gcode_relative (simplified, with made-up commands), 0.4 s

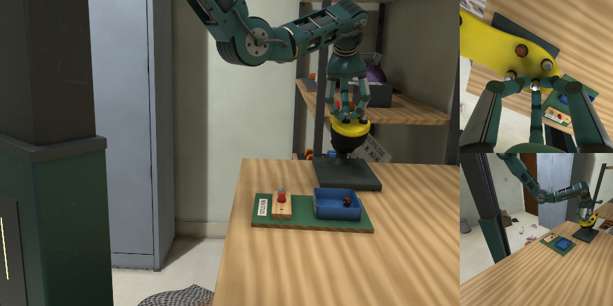R 619 -107 1006, 13 -3 -99, -80 -59 -9, 19, tips 0 -20 153, 14 8 151, -15 9 152. Base. Camera -434 -690 1207, 71 66 -25, 68 -73 1

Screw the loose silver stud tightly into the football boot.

G91 G1 X0.6 Y-0.7 Z1.0 A-5.3 B3.6 C46.3 S21.9
M100 (index) 1.6 0.9 0.9
M100 (middle) -2.5 0.9 1.1
